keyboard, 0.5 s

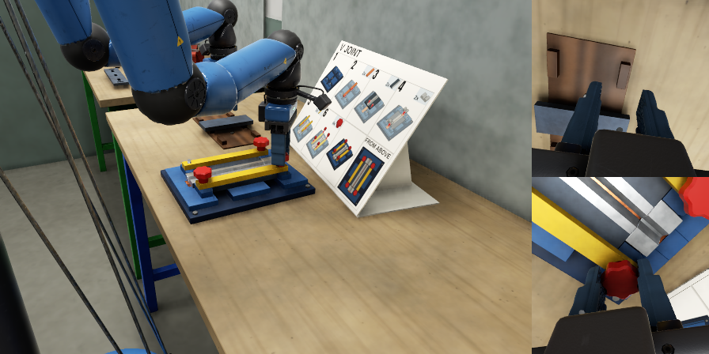R 35 379 846, 0 100 0, 24 0 97, 34. L -103 342 1074, 0 100 0, -90 0 -44, 37. Base. Camera 1303, 0 45 89, 100 -1 0

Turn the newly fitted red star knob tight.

R> f1 s1 e59 x34
